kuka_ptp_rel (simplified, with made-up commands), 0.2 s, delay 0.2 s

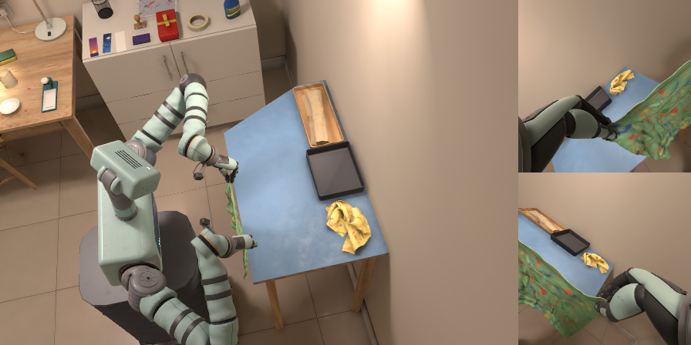R joints 78 71 -22 136 135 -124 129, 371 -157 299, -10 25 -96, 100 2 -10, 2, tips 13 37 102, 18 49 104, 3 53 104. L joints 110 61 -56 131 133 -121 140, 371 80 300, -9 -9 -99, -100 -2 9, 0, tips 14 -34 106, 19 -45 106, 3 -38 106. Torso joints 223. Base. Camera 431 -734 1616, 2 53 -85, 98 -19 -9

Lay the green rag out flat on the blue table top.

R: PTP_REL {A1 -1.23, A2 0.29, A3 -1.36, A4 2.06, A5 -0.53, A6 1.00, A7 1.96}
R: GRIP(0.2)
L: PTP_REL {A1 -2.06, A2 -0.27, A3 -0.36, A4 2.01, A5 -1.17, A6 1.49, A7 1.11}
SET_torso({t1 -1.4})
